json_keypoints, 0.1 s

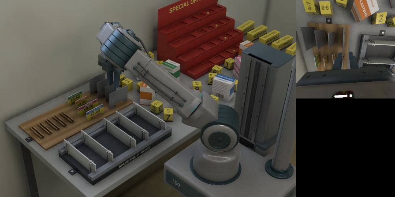R 25 -539 124, 1 -1 -100, -13 99 -1, 20. Base. Camera 965 611 1115, -57 -58 -58, -72 70 0
{"arm": {"points": [24.2, -538.2, 243.7, 27.6, -558.8, 123.9, 22.4, -519.0, 123.6]}, "base": [0.0, 0.0, 0.000]}

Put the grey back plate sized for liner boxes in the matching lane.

{"arm": {"points": [-1.4, -551.9, 224.8, -0.4, -572.4, 104.9, -1.0, -532.3, 104.7]}}
